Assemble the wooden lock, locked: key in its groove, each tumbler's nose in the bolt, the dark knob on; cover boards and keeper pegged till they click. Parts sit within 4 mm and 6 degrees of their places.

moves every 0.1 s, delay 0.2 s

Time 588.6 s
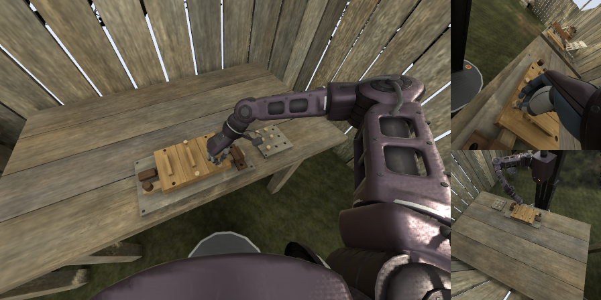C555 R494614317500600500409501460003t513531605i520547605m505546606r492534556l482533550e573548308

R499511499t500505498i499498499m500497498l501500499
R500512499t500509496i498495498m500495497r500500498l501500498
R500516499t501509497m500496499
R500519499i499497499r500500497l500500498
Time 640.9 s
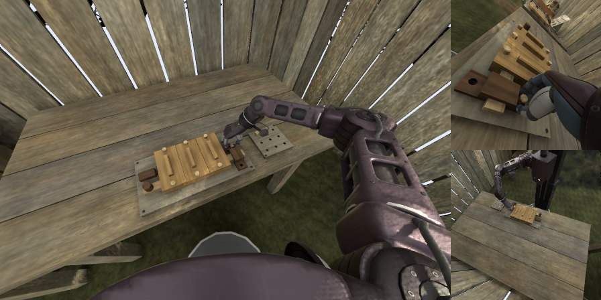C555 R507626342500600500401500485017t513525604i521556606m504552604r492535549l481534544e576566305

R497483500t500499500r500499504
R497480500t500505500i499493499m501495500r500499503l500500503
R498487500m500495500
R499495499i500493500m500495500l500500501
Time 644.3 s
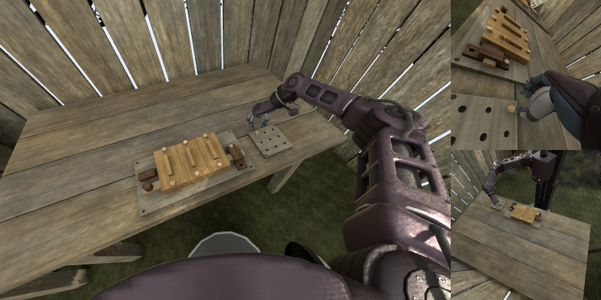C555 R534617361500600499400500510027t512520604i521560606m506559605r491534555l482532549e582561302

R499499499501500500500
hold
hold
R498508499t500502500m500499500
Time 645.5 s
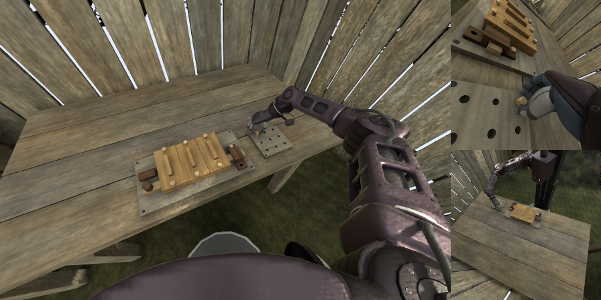C555 R535627361500600500401500511021t513524604i520558605m505557605r491534555l482533549e581567302

Rt500504500i500496500m500496500
Rt500504500i500496500m500496500
Rt500499500i500496500m500496500
Rt500500499i499500500m500497500
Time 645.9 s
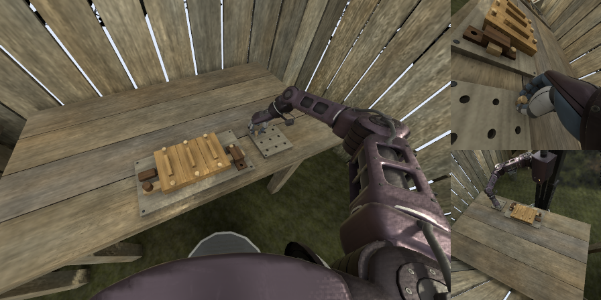C555 R535627361500600500401500511014t513527604i520554605m505553605r492534556l482533550e581567302

Rt500505498i499499499m500499499r500500499l500500499
Rr500500498l500500498
R499498499r500500497
R499491499i500498500l500500498
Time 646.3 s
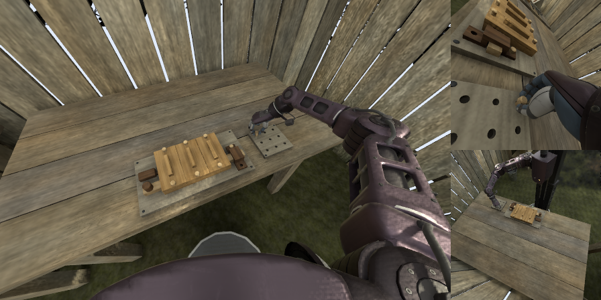C555 R535627361500600500401500511013t513527604i519553605m505551605r492534555l482533550e581567302

R499480499r500500498l500500498
R499466498500499500500r500501498
R498456495500498500500
R493457486500492500500e509477496
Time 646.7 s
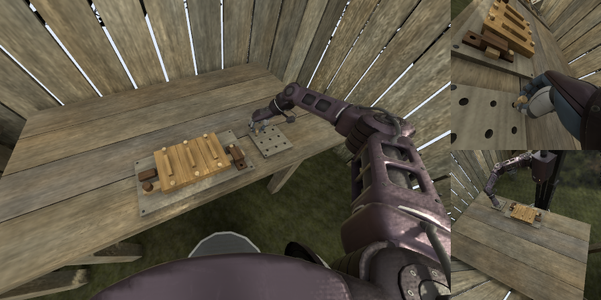C555 R535622361500600500401500511012t513528604i520554605m505552605r492534552l482533547e582565302

R487465475500487500500
R483480468500482500500
R482492465500481500500
R483499464500480500500
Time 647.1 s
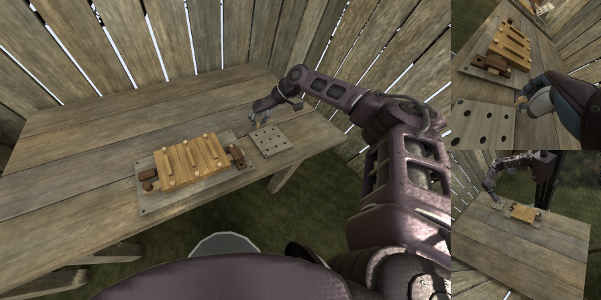C555 R532607355500600501400500499012t512528604i520553605m505552605r492535551l482533547e585557300

R483500464499481500500
R482500464499480500500e501499499
R482500464499480500500e499498501
R482500463500480500500
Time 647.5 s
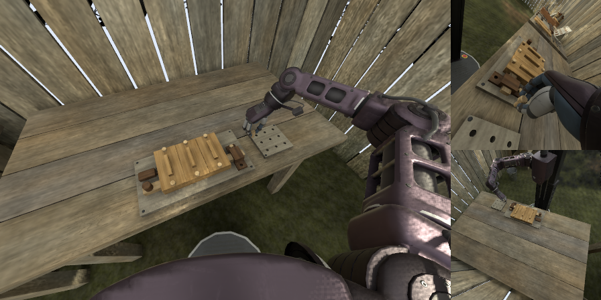C555 R525606341500600501404501473012t512528604i520553605m505552605r492535551l482533547e587557299

R482501464500481501500
R483511467500482501500
R485523470499484500500
R490531480499489500500
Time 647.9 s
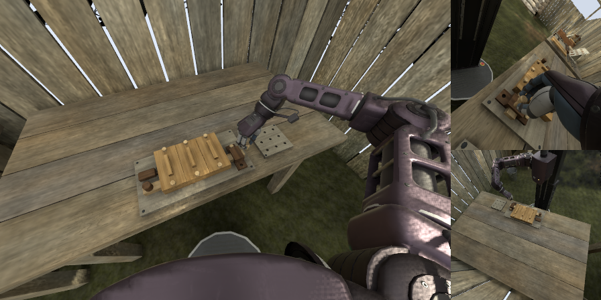C555 R518607328500600501415500448012t512528604i520553605m505552605r492535551l482533547e587557299

R494530490
R498520497500498500500l500501499
R499508499
hold
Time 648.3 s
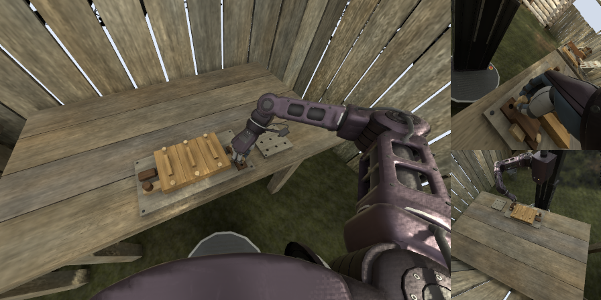C555 R515618321499600500422500437012t512528604i520553605m505552605r492535551l482533547e584562300

Rt501503500
hold
R499502499
R499506499500501500500e500499500
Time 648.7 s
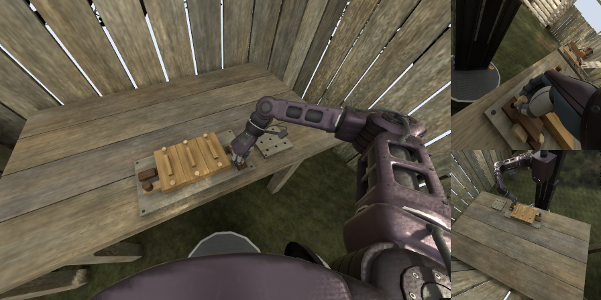C555 R515619321500600500423500437012t513528604i520553605m505552605r492535551l482534546e584563301

R498509499
R498509500
R499507499
hold
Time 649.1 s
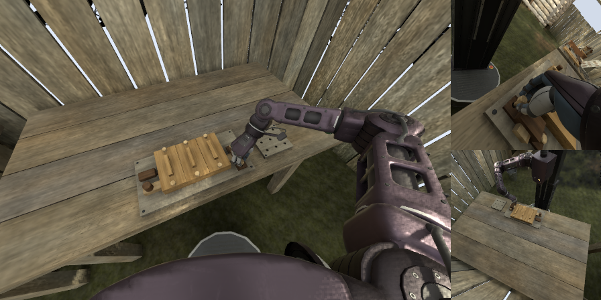C555 R515622321500600500422500437012t513528605i520553605m505552605r492535551l482534546e584564301

hold
R499500499
hold
Rt500506498i500496499m500497499
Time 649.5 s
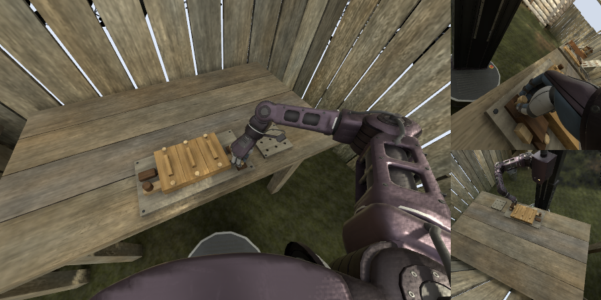C555 R515623321500600500422500437012t513528605i520553605m505552605r492535551l482534546e583565301

R501502500t501513496i499493498m500494498
R503505501t502520492i499489496m499491496r500501498l501500499
R502508501t502521492i498489496m499490496l500501498
R501509501i498489496
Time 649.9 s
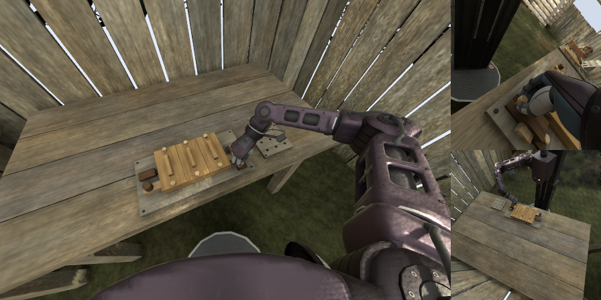C555 R515624321500600500422500437010t513529604i520553605m505551605r492535551l482534546e583565301

Rr500501498
Ri498489496l500501499
Rr500501498
hold
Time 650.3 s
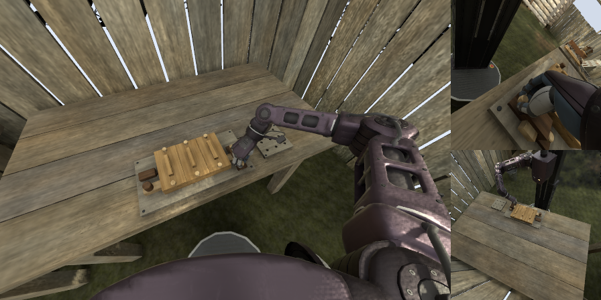C555 R516626321499600500422500437008t513530604i520552605m504550604r492536549l482535544e583566301

hold
Rt501510496i499494498m500496498
Rt500500499i499500500m500499500r500500501
Rt500498500i500502500m500502500
Rt500496500i500504500m500504500
Ri500504500m500504500
R499500499t500497500
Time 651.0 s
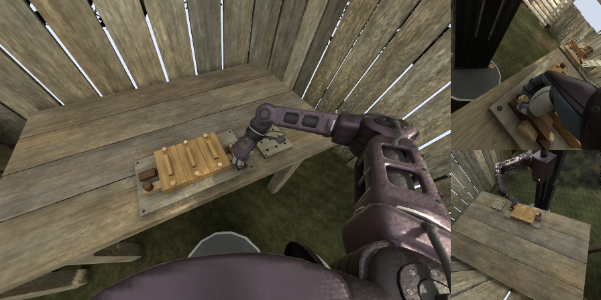C555 R516626321500600500422500437012t513528604i520554605m504552605r492536548l481535543e583566301

Ri500501500
Rt500497500i500499500r500500501l500500502
Rm501501500r500497503l500498504
Rr500499503l501497504
R499493498l501498504
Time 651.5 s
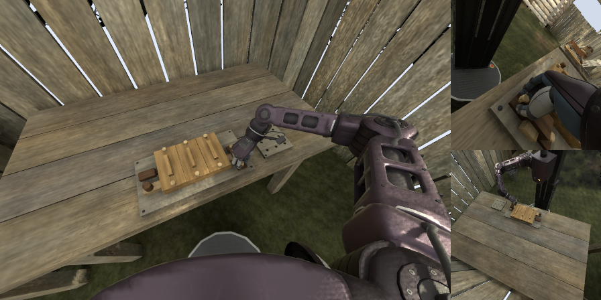C555 R516626321500600500422500437019t513525604i520557605m504555605r492537548l481535544e583566300

R498482496t500499500r500498503l500500501
R498478496501500499500t500503501i500496501m500496501r500499504l500500503
R499485497i500496501
R499494499i500495500
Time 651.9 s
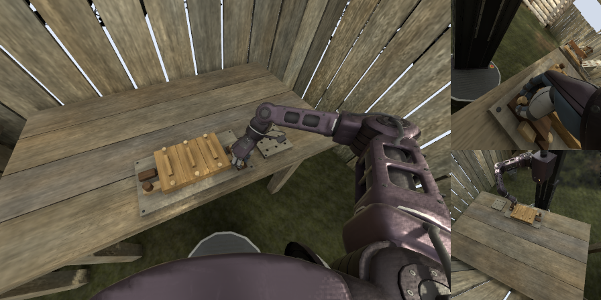C555 R516624321500600500422500437021t513523604i520556605m505556605r492535552l482533548e584565300

R499498500t500505500i500492499m500494500
Rt500505500m500494500
Rt500505500i500494500m500494500
R499501499t500505500i500495500m500494500
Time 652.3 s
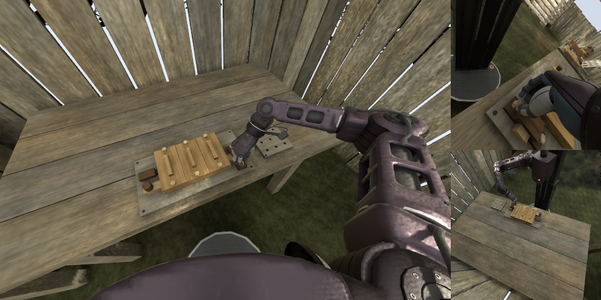C555 R516620320500600501422501437012t513526605i520551606m505551606r492534555l482533550e584563300

Rt500505500i500495500m500494500
R499504499t500505500
R499508499t500503499i499498499m500498499
R499511499t500508497i498496498m500496497r500500499l500500499
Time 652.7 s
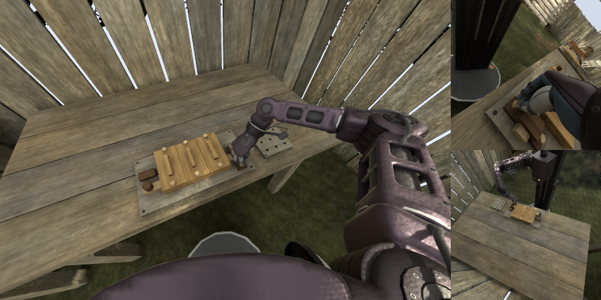C555 R516620320500600501422501437000t513532605i521544606m505544606r492534555l482533550e584563300

R499512499t500511496i498495498m500495497r500500498l501500498
R500515499i499494498m499495498
R500518499t501509497i499495498m499496499r500500498l501500498
R499516499r500500498l500500498
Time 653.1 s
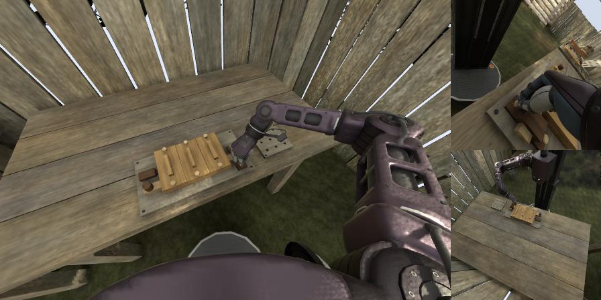C555 R515623321500600501422501437000t513534604i520541605m506541604r492534554l482533550e584565300

hold
Ri499496499r500501498
Rl500501499
hold
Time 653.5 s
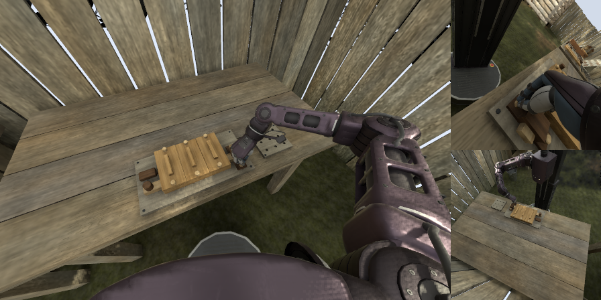C555 R515624321500600502422501438000t513533605i520540605m505538604r492534552l482533547e584566301

R499513500
R499501499e501497500
R499487499t500509497i499498499m500499500r500500501e501491501
R498468500t500501499i500504501m501507502l500500501e504482500
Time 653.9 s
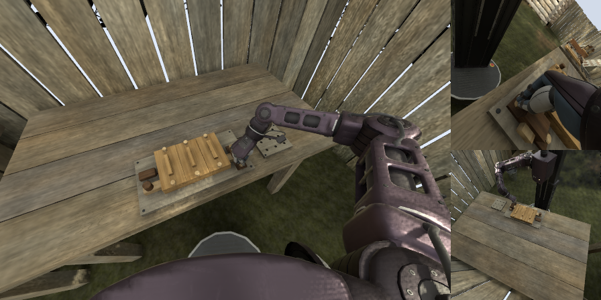C555 R515624321500600502422502438000t513534604i520539605m505538603r492535551l482534546e584566301

R499451499t500485501i501518502m501519502r500500502e504476500
R500445498t500475500i502528501m501527501r499500503l500500502e504467500
R500446499t500476500i500526500m500524500r500500502
R499455499i499518498m500517499r500500502e502465498
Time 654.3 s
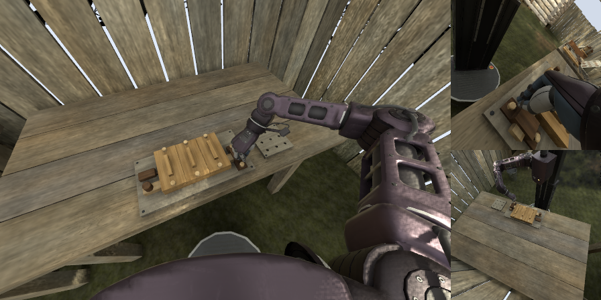C555 R515613320500600501422501437000t513532604i521543606m505544605r492535552l482534547e585559300

R499465499i498508499l500500501e499472499
R499480499
Rr500499501
Rt500499500
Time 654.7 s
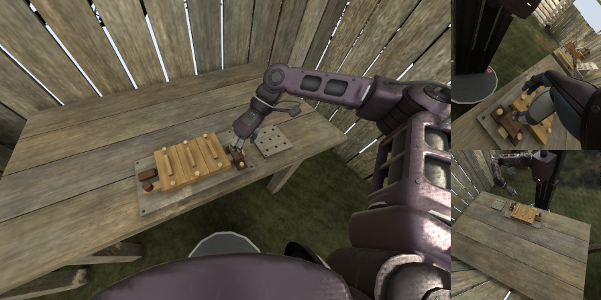C555 R515596320500600501422501437048t513509604i520570605m506570605r492535554l482534549e586547300

R499500500l500499501
Rl501499501
hold
hold
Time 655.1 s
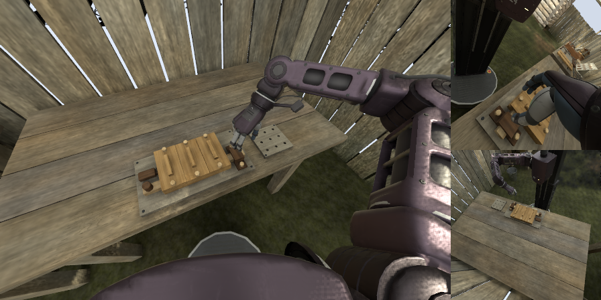C555 R516593320500600501422501437050t513508604i520570605m506571605r492534555l482534549e585545300

hold
hold
hold
hold
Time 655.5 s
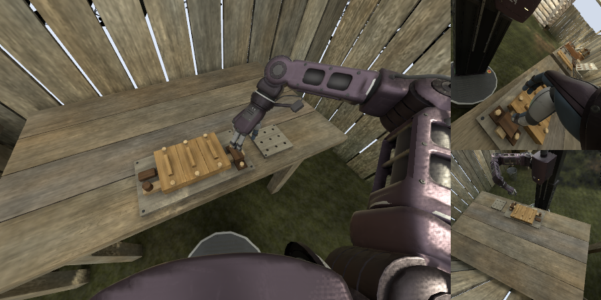C555 R516593320500600501422501437051t513508604i520570605m506571605r492534555l482533550e585545300

hold
hold
hold
hold
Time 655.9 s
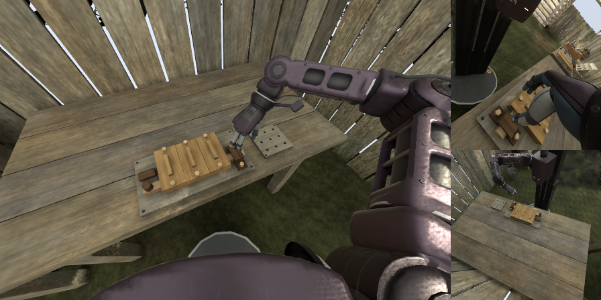C555 R516593320500600501422501437051t513508604i520570605m506571605r492534555l482533550e585545300

done
